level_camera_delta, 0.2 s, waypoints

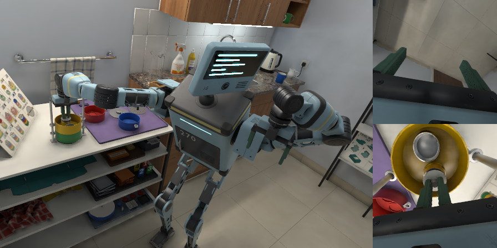R -494 798 1231, 0 100 0, -76 0 -65, 12. L 378 496 743, 0 100 0, 84 0 -54, 110. Base. Camera 921, 10 50 86, 98 -20 0

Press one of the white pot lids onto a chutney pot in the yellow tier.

R500505500500500500488 L500500500 B500500500
